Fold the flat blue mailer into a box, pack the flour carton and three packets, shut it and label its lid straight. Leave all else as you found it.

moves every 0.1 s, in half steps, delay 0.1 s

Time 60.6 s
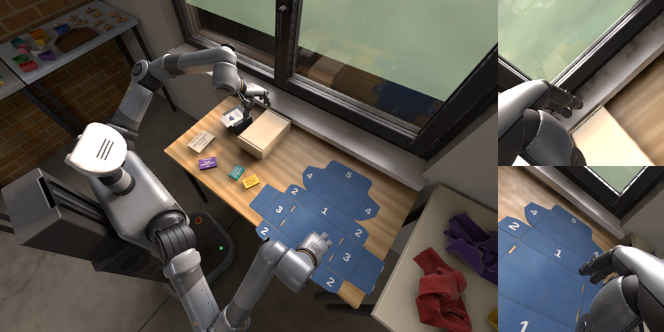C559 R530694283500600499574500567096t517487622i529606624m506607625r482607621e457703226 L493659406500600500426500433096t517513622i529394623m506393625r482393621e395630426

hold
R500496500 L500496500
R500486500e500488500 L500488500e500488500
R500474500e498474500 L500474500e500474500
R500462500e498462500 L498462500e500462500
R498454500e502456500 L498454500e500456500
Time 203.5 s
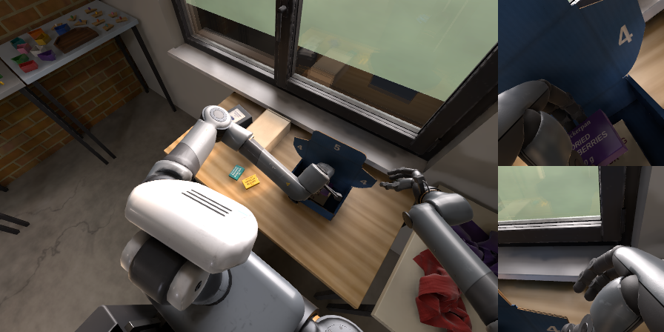C559 R603679336449575542574513566040t517518623i526575624m506575624r485575621e594614214 L557706346500600499440499420051t517491623i526424625m506424625r485424621e463631364

L511574496
L500572500
L496558500e505528488
L498538501t500491500i500504500m500503500r500501500
L498518501t500497500i500501500m500501500r500501500
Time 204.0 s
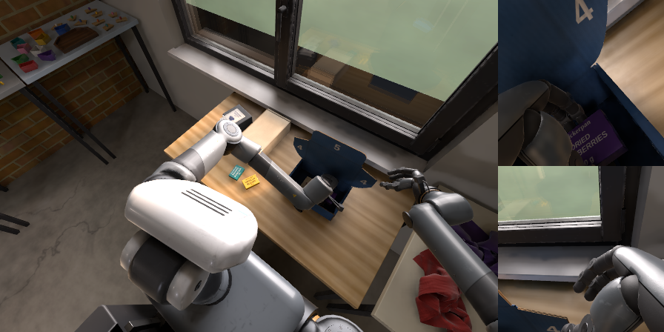C559 R603679336449575542574513566040t517518623i526575624m506575624r485575621e594614214 L562723345500600500438500421051t517491623i526424625m506424625r485424621e468641359

Lt500501500i500499500m500499500r500499500
Lt500501500i500499500m500499500r500499500
Lt500502500i500498500m500498500r500498500
Lt500502500i500498500m500497500r500497500
L500500500t500505500i501493500m500493500r499492500
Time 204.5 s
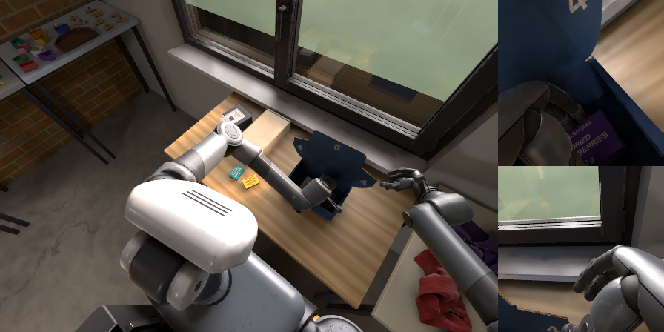C559 R603679336449575542574513566040t517518623i526575624m506575624r485575621e594614214 L562726345501600500438500421055t517493624i526422625m506422625r485423621e468642358

Lt500504500i501491500m500491500r499490500
Lt500501500
Lt500498500
hold
Lt500498500
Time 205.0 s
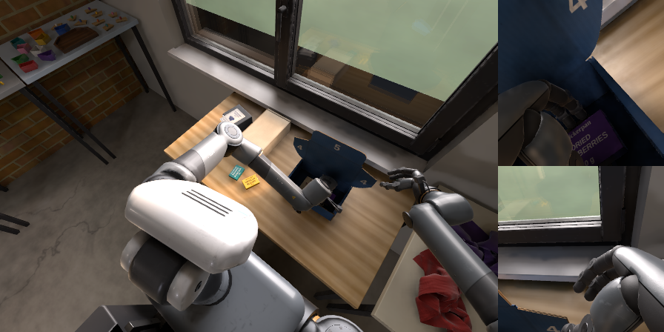C559 R603679336449575542574513566040t517518623i526575624m506575624r485575621e594614214 L562726345501600500438500421066t517495624i527412625m506412625r484412621e468643358

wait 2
L500456500
L497412502t500502500i500497500m500497500r500497500e490452522
L479400507t500508500i501491500m500491500r499491500e473442529
L457416513498498501500t500511500i501490500m500488500r499490500e455450530
L430450523t500509500i501492500r499492500e436464529
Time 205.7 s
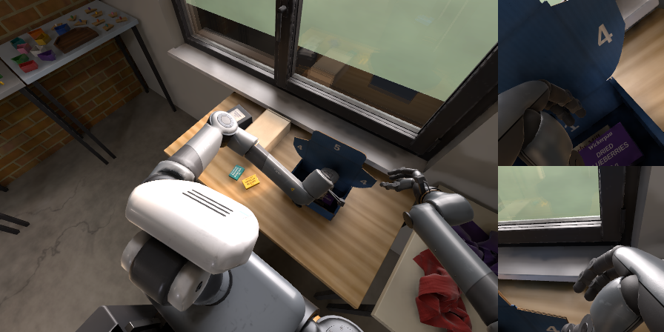C559 R603679336449575542574513566040t517518623i526575624m506575624r485575621e594614214 L559709346501600500438501421077t517500624i528406625m506407625r483406621e465635362

L409480531501496502500e415476528
L399498532501496502500r500498500e404484522
L399502532498496501500e405480515
L399502532498496501500e403480507
L399502532501496502500e402474501
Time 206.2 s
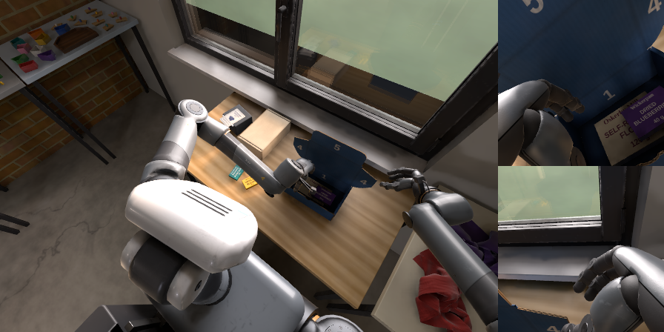C559 R603679336449575542574513566040t517518623i526575624m506575624r485575621e594614214 L534705354501600499441500419090t517506624i528401625m506400625r483400621e443628369

L399502532501496502500
L399502532498496501500
L399502532498496501500
L400502534500496500500
L401502533500494500500
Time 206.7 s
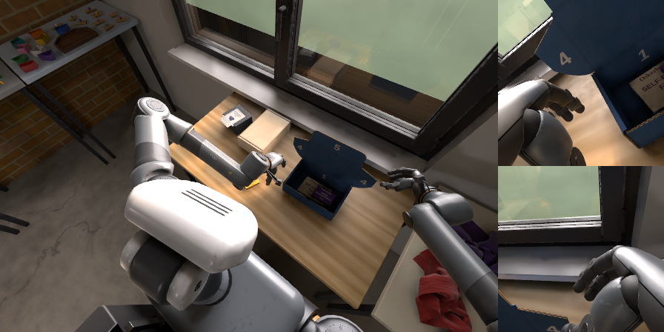C559 R603679336449575542574513566040t517518623i526575624m506575624r485575621e594614214 L507705363501600500444500417090t517506624i528401625m506400625r483400621e415620366

L400502531
L400502531501496502500
L400502534501496502500
L400502534498496501500
L401504533498496501500
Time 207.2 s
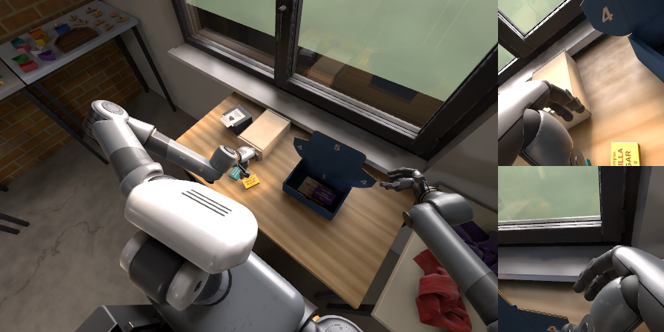C559 R603679336449575542574513566040t517518623i526575624m506575624r485575621e594614214 L480706372500600500447500415090t517506624i528401625m506400625r483400621e393609353

L407510530500496500500
L419518528500496500500
L452514516
hold
hold
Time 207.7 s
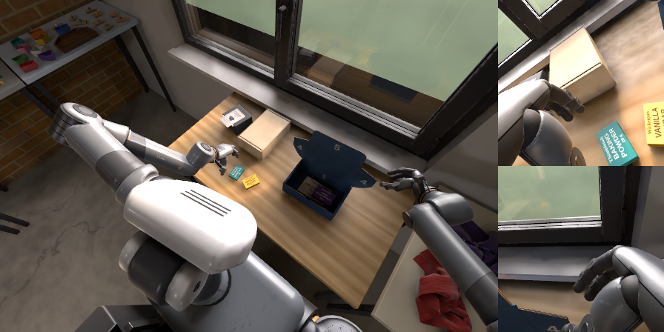C559 R603679336449575542574513566040t517518623i526575624m506575624r485575621e594614214 L460708378500600500449500414090t517506624i528401625m506400625r483400621e384600341

L502500499
L503506501
L517540506500504500500
L533576513500508500500
L530588513500508500500e544564558
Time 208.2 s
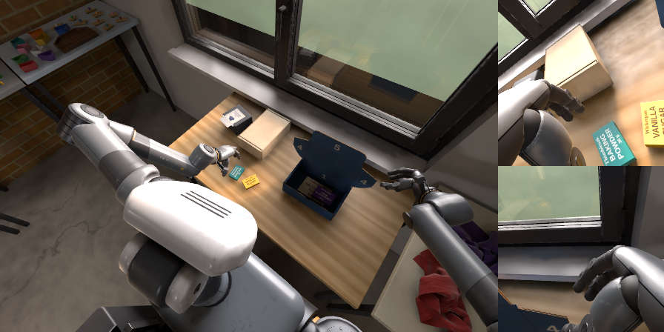C559 R603679336449575542574513566040t517518623i526575624m506575624r485575621e594614214 L463714379500600500448500415090t517506624i528401625m506400625r483400621e385603344

L518582508
L508562502
L500542496
L499518498
hold
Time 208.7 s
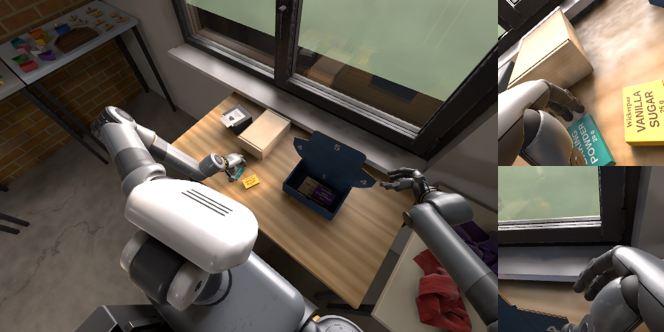C559 R603679336449575542574513566040t517518623i526575624m506575624r485575621e594614214 L466731380500600500446500416089t517506624i528401625m506400625r483400621e393616354

hold
Lt500497500i500502500m500502500r500503500
Lt500495500i500504500m500504500r500505500
Li500504500m500504500
Lt500496500i500504500m500504500r500505500
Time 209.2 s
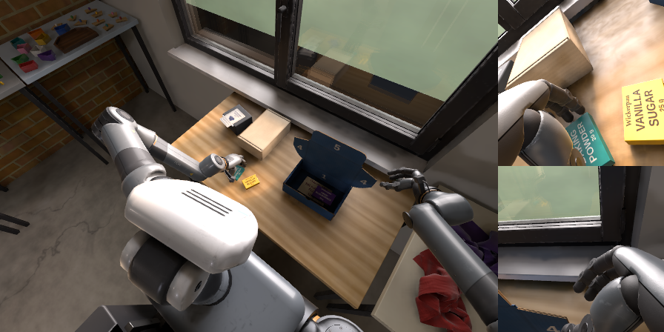C559 R603679336449575542574513566040t517518623i526575624m506575624r485575621e594614214 L466732380500600500446500416083t517503624i528404625m506403625r483404621e394617354

Lt500496500i500504500m500504500r500505500
Lt500496500i500504500m500504500r500505500
Lt500496500i500504500m500504500r500505500
Lt500496500i500504500m500505500r500505500
Lt500496500i500504500m500505500r500505500
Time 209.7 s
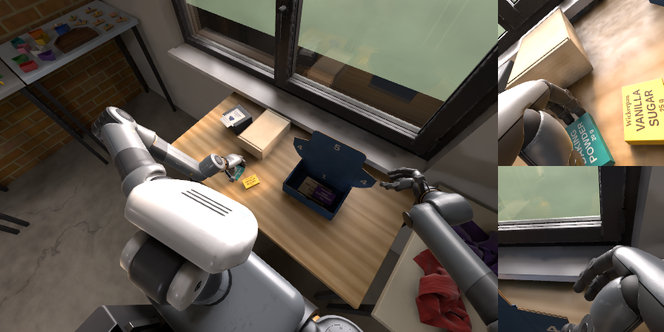C559 R603679336449575542574513566040t517518623i526575624m506575624r485575621e594614214 L466732380500600500446500416071t517497624i528410625m506408625r484411621e394617354

Lt500496500i500504500m500505500r500505500
Lt500501500i500499500m500501500r500505500
Lt500497500i500501500r500501500
Lt500492500i500503500m500501499
Lt500488500i500505500m500502499
hold
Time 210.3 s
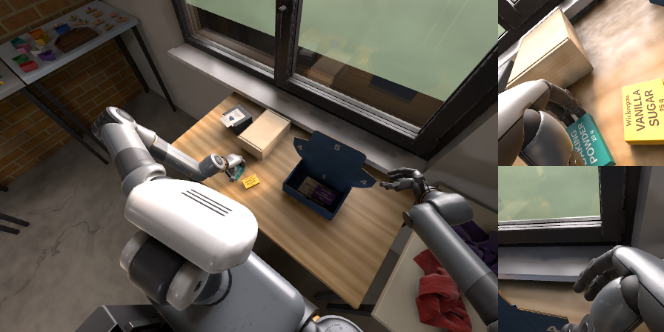C559 R603679336449575542574513566040t517518623i526575624m506575624r485575621e594614214 L466732380500600500446500416067t517495624i527412625m506411625r484416621e394617354

Lt501489500i500506500m500505500r500502500
Li500507500r500503500
hold
Lr500501500
L500492500
L500454500
L500414500
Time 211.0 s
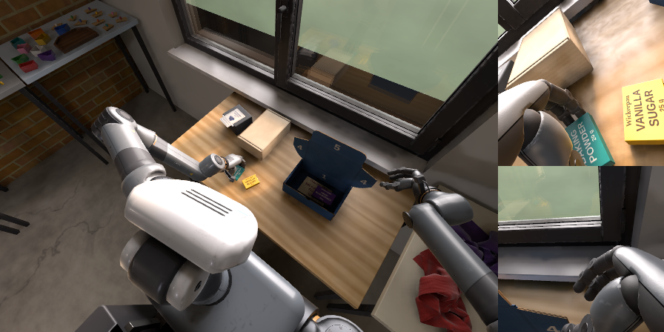C559 R603679336449575542574513566040t517518623i526575624m506575624r485575621e594614214 L466731380500600500446500416065t517494624i527412625m506412625r484417621e393617354

L503394498
L513396495
L543422487500502500500
L575454478500504500500
L595480473
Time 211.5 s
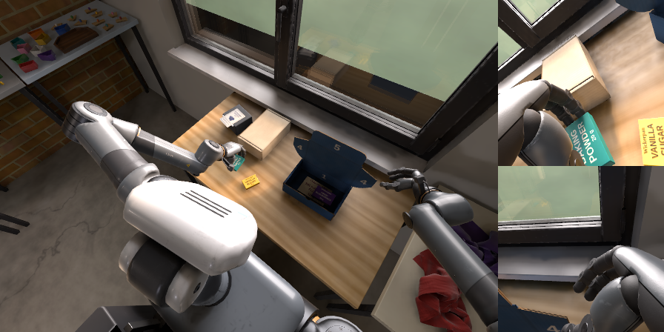C559 R603679336449575542574513566040t517518623i526575624m506575624r485575621e594614214 L470707379500600500445500416065t517494624i527412625m506412625r484417621e387603346

L603494471500504500500e563540558
L605500470e574538561
L602500469500504500500
L602500469
L602500469500504500500
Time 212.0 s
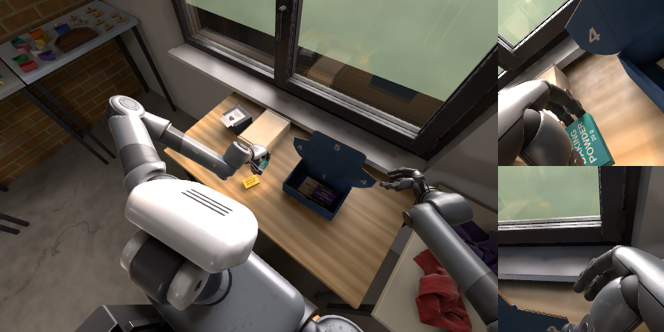C559 R603679336449575542574513566040t517518623i526575624m506575624r485575621e594614214 L497704371500600499442500418065t517494624i527412625m506412625r484417621e404613360

L605498470e595532533
L604498468502504499500e603528527
L604498468e602526518
L602500469500504500500e602526509
L603504471500504500500e598522502
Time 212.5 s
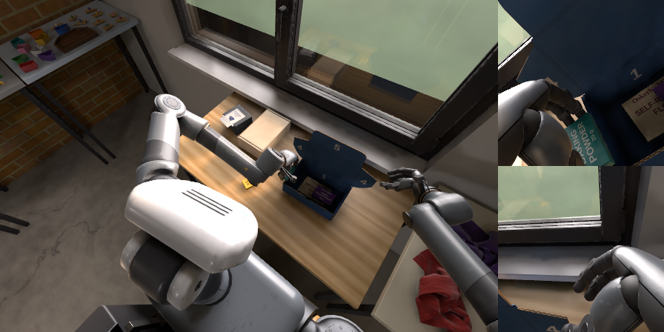C559 R603679336449575542574513566040t517518623i526575624m506575624r485575621e594614214 L526705363500600500440500420065t517494624i527412625m506412625r484417621e430622369

L597512472e597528493
L569538479502502499500e574536488
L539562487
L513574495
L500572500
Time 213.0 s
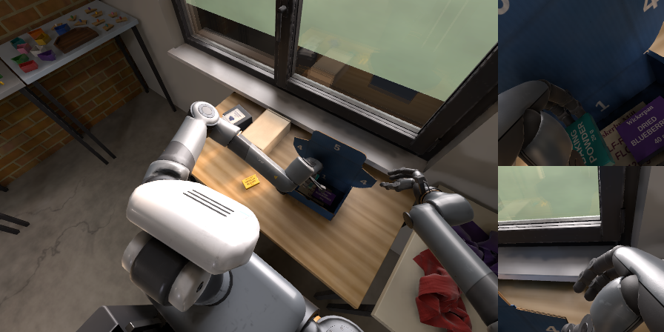C559 R604679336449575542574513566040t517518623i526575624m506575624r485575621e594614214 L547712357499600500438499421065t517494624i527412625m506412625r484417621e452630367

L498558501
L498538501t501492500i500505500m500503500e501518495
L499518498t500497500i500502500m500501500e503504498
Lt500501500i500499500m500499500r500499500
Lt500501500r500498500
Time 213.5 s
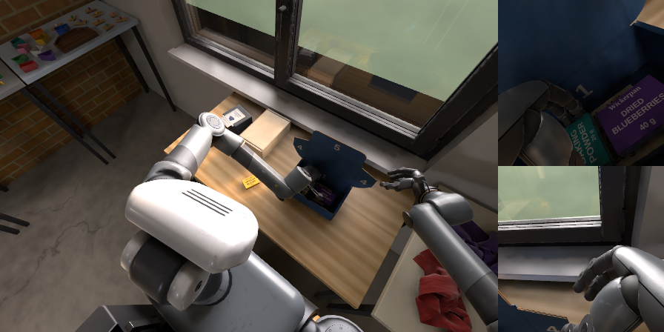C559 R603679336449575542574513566040t517518623i526575624m506575624r485575621e594614214 L547726357500600500438500421066t517494624i527412625m506412625r484417621e454638365

Lt500502500i500498500m500498500r500497500
Lt500502500i500497500m500497500r500497500
Lt500506500i501494500m500494500r499493500
Lt500505500r499491500
Li500497500m500497500
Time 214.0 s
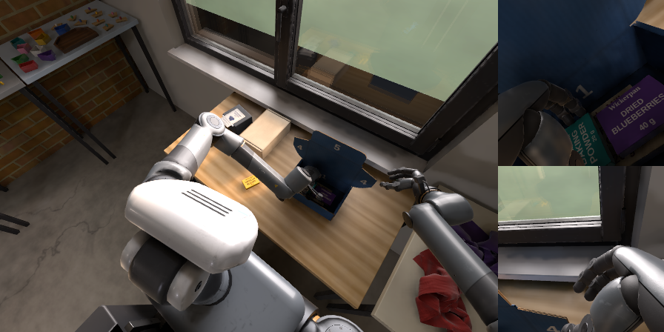C559 R603679336449575542574513566040t517518623i526575624m506575624r485575621e594614214 L547725357500600500438500421076t516500624i528407625m506406625r484411621e454638365

hold
hold
Lr500499500
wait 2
L500454500
L500416500
L500434500e476492507
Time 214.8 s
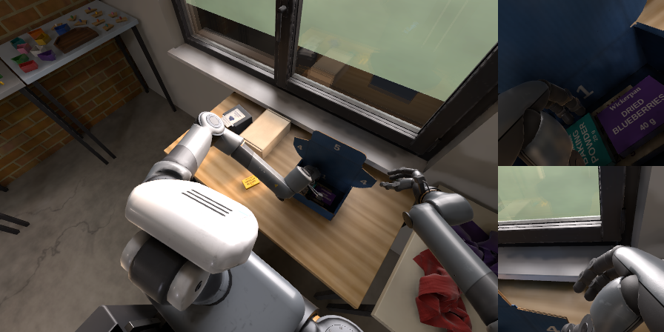C559 R603679336449575542574513566040t517518623i526575624m506575624r485575621e594614214 L547722356500600500438500421080t516502624i528405625m506405625r483405621e454636365

L499476498e471544493
L500498500e468572484
Le470578476
L500500500500500500500e473578469
Le476576465
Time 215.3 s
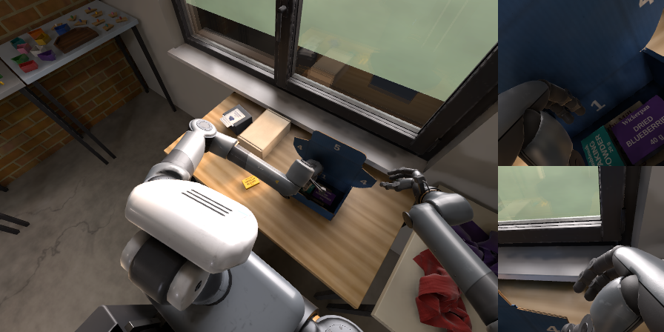C559 R603679336449575542574513566040t517518623i526575624m506575624r485575621e594614214 L547713357500600500438500421080t516502624i528405625m506405625r483405621e446646363

Le481576458
Le485574453
Le488572447
L502500499e494570441
Le497566435
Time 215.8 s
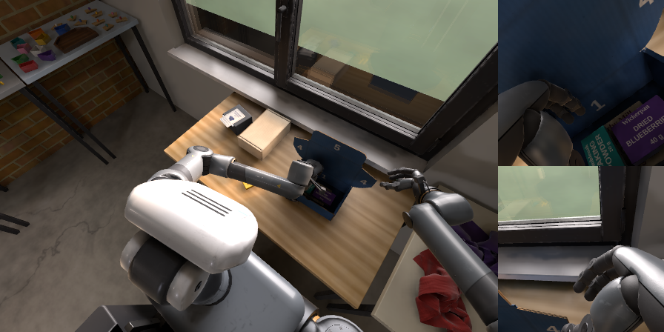C559 R603679336449575542574513566040t517518623i526575624m506575624r485575621e594614214 L547713357500600499438499421080t516502624i528405625m506405625r483405621e442666352

Le502562430
L500500500t500499500i500501500m500501500r500501500e505556428
L489478504502508499500t500495500i500505500m500505500r500505500e493534456
L474450508500518500500
L460450511500532500500t500495500i500505500m500505500r500504500
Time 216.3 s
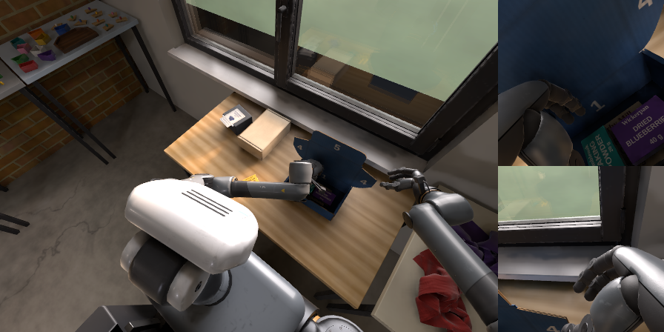C559 R603679336449575542574513566040t517518623i526575624m506575624r485575621e594614214 L546712357500600499437499423077t517500624i528406625m506406625r483406621e442681335

L448474514500546500500t500496500i500502500m500501500r500502500
L442492515499556498500t500499500r500501500
L438498517499558498500m500501500
L436500518500558500500m500501500
L436502518500558500500
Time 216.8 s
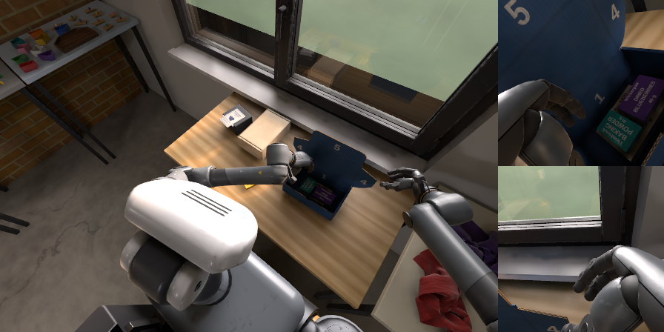C559 R603679336449575542574513566040t517518623i526575624m506575624r485575621e594614214 L533705360500600500410500456068t517495624i527411625m506410625r484410621e423674342

L434502517498558501500
L434502517498558501500
L435502519497558499500
L435502519497556499500
L435502519500556500500
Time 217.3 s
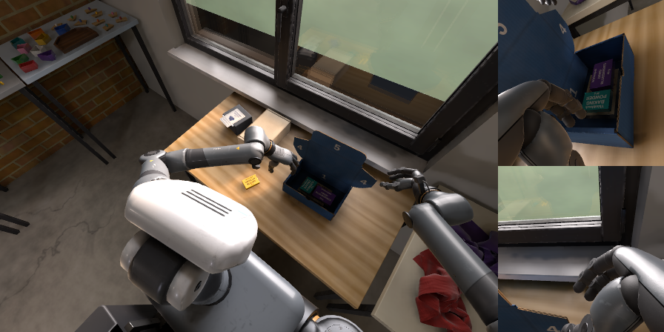C559 R603679336449575542574513566040t517518623i526575624m506575624r485575621e594614214 L515705365500600500400500509068t517496624i527411625m506411625r484410621e405659348

L435502519500558500500
L435502519498558501500
L435502519498558501500
L435502519498558501500
L435502519498558501500
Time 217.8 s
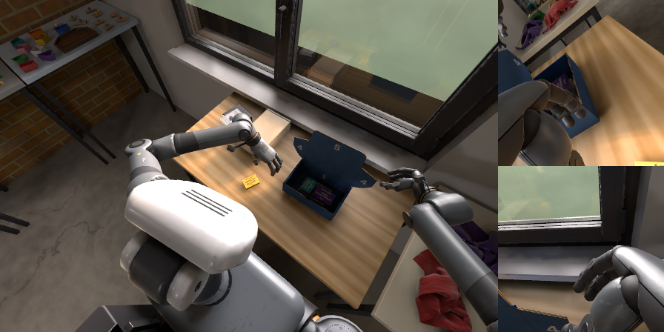C559 R603679336449575542574513566040t517518623i526575624m506575624r485575621e594614214 L498706370501600500419500559068t517496624i527411625m506411625r484410621e399649351

L439508518499556503500
L444518516499550503500
L462516510499534503500
L484508504
hold
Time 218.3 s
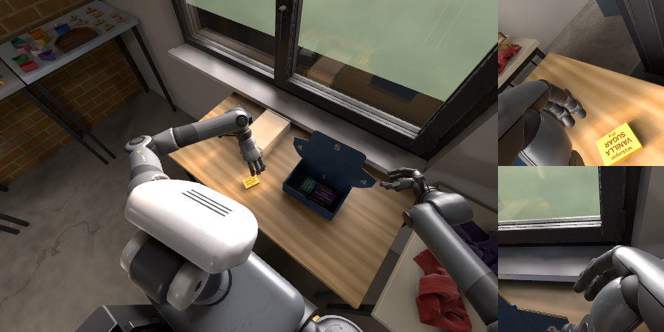C559 R603679336449575542574513566040t517518623i526575624m506575624r485575621e594614214 L483708374501600500454500589068t517496624i527411625m506411625r484410621e400647353

hold
L497540479500502500500
L494578462
L494592465500502500500
L495582480
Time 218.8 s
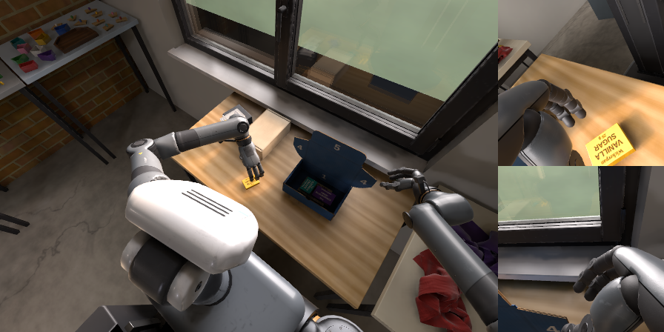C559 R603679336449575542574513566040t517518623i526575624m506575624r485575621e594614214 L482717370500600499455500590068t517496624i527411625m506411625r484410621e400650351

L500562491
L501542497
L500522500
L499506498
hold
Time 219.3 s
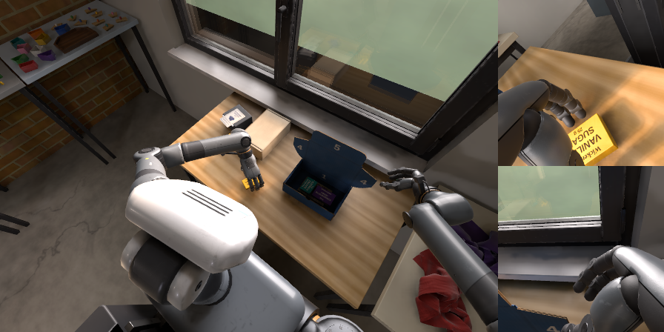C559 R603679336449575542574513566040t517518623i526575624m506575624r485575621e594614214 L482732367500600500456500590068t517496624i527411625m506411625r484410621e403657348

Lt500497500i500503500m500503500r500503500
Lt500495500i500505500m500505500r500505500
Lm500505500
Lt500495500i500505500m500505500r500505500
Lt500496500i500505500m500505500r500505500
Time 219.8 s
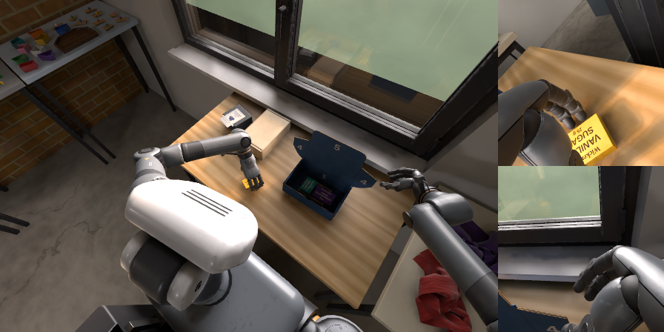C559 R603679336449575542574513566040t517518623i526575624m506575624r485575621e594614214 L482732367500600500456500590060t517492624i527415625m506415625r484415621e402657348

Lt500496500i500505500m500505500r500505500
Lt500496500i500505500m500505500r500505500
Lt500496500i500505500m500505500r500505500
Lt500496500i500505500m500505500r500505500
Lt500496500i500505500m500505500r500505500
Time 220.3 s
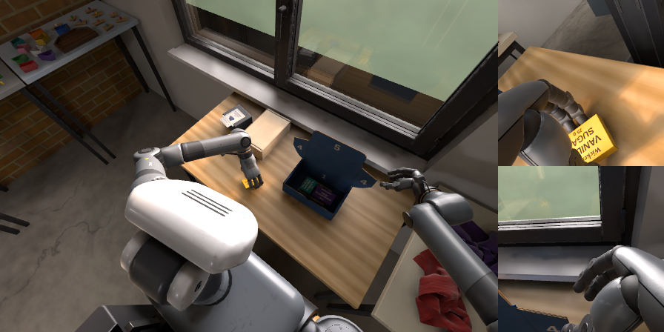C559 R603679336449575542574513566040t517518623i526575624m506575624r485575621e594614214 L482732367500600500456500590047t517486624i526422625m506422625r485422621e402657348

Lt500499500i500501500m500501500r501506500
Lt500494499i500502499
Lt501490499i500503499m500501499r500501500
Lt501488499i500504500m500502499r500501500
Lt500488499i500506500m500504499
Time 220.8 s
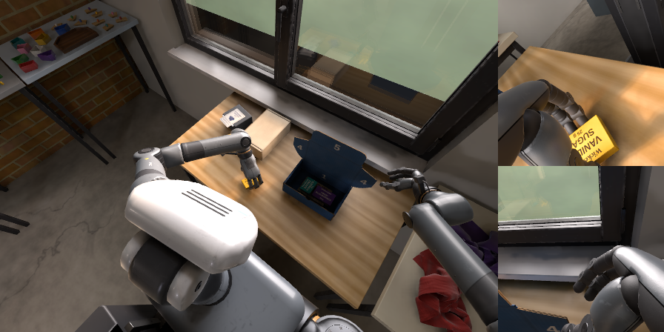C559 R603679336449575542574513566040t517518623i526575624m506575624r485575621e594614214 L482732367500600500456500590044t517486623i526424624m506424625r485426621e402657348

L500500500r500502499
hold
hold
L500454500r500501500
L500406500
L504388500
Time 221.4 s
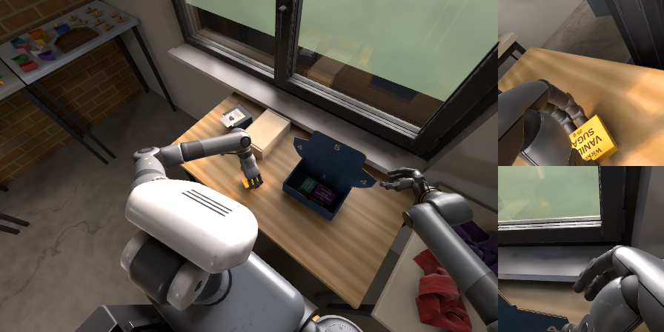C559 R603679336449575542574513566040t517518623i526575624m506575624r485575621e594614214 L482728367500600500456500590043t517485624i526425625m506425625r485426621e401655349

L513394495
L546422488500492500500
L579456478498486501500
L602482472498484501500
L608494471500482500500e566528520
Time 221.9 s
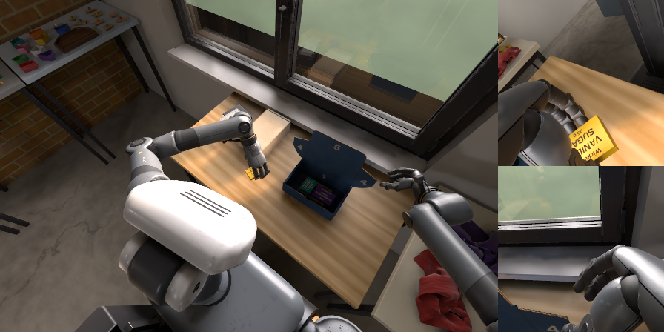C559 R603679336449575542574513566040t517518623i526575624m506575624r485575621e594614214 L491705364500600500451500587043t517485624i526425625m506425625r485425621e402649353

L608500471500482500500
L605500470500482500500
L607500469501482497500
L608500471501482497500
L608500471502482499500
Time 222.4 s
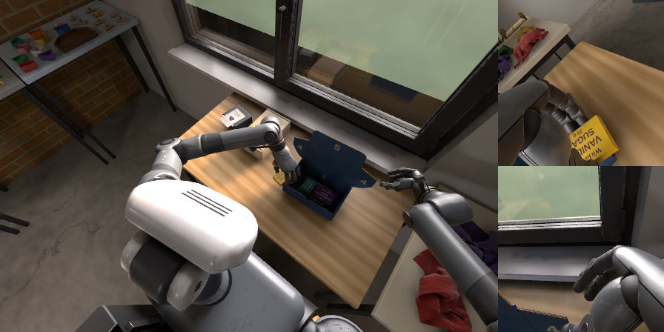C559 R603679336449575542574513566040t517518623i526575624m506575624r485575621e594614214 L520704356499600499437500578043t517485624i526425625m506425625r485425621e422657357

L607500469502482499500
L607500469501482497500
L605504470501482497500
L592520475501484497500
L573540479500488500500
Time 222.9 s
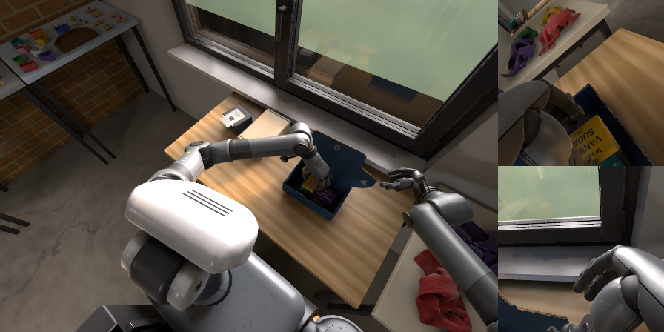C559 R603679336449575542574513566040t517518623i526575624m506575624r485575621e594614214 L549705348499600500425500567043t517485624i526425625m506425625r485425621e446661355

L540560489
L512570498501498497500
L499562503
L498540501t501492499i500504499m500502500
L499520498t500497500i500501500m500501500r500501500
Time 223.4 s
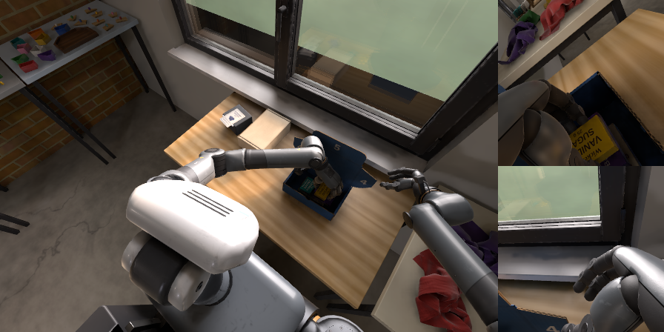C559 R603679336449575542574513566040t517518623i526575624m506575624r485575621e594614214 L559719346500600499422500562043t517485624i526425625m506425625r485425621e455665350

Lt500501500i500499500m500499500r500499500
Lt500501500i500499500m500499500r500498500
Lt500502500i500498500m500498500r500497500
Lt500502500i500498500m500497500r500497500
Lt500505500i501494500m500494500r499493500
